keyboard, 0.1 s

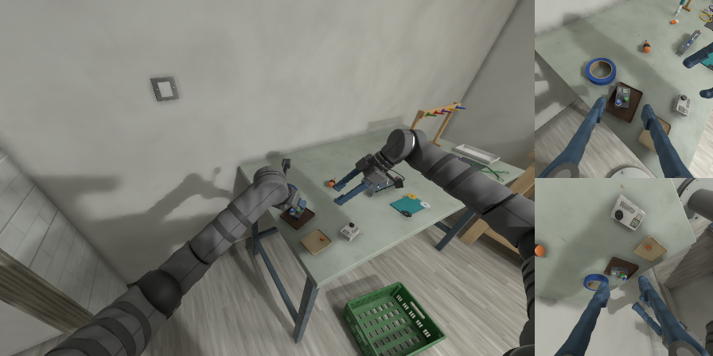R 256 471 529, -52 85 12, -19 3 -98, 57. L 88 501 523, 33 75 57, 87 -1 -49, 71. Camera 641, 0 60 80, 100 0 0

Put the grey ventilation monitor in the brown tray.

-
